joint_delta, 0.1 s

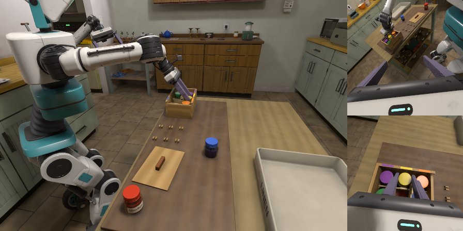R joints 99 35 -112 90 -117 85 112, 597 -303 95, 37 -46 -81, -78 -63 0, 44. L joints 58 61 -27 109 -62 87 -52, 421 181 296, 9 -75 -65, -97 7 -22, 128. Torso joints 311. Base. Camera -61 -994 503, 55 69 -48, 77 -63 -2

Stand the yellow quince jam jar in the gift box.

R497499500499498498502494 B500500500
